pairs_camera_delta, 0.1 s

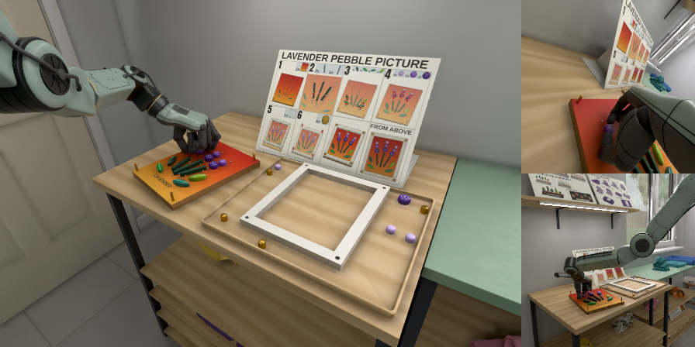R -170 -60 874, 18 84 51, 98 -12 -15, 9, tips 22 36 129, 24 74 132, 8 54 76, -14 52 68. Base. Camera 416, -6 -85 -52

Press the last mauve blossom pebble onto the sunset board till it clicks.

position x=+0 y=-4 z=-3 rotation rx=-0.1 ry=-0.3 rz=+0.4 grip=+8 thumb thumb_x=+0 thumb_y=-5 thumb_z=+0 index index_x=-1 index_y=+6 index_z=-1 middle middle_x=+0 middle_y=+0 middle_z=+7 ring ring_x=+0 ring_y=-1 ring_z=+6 | base forward=+0 left=+0 turn_left=+0.0
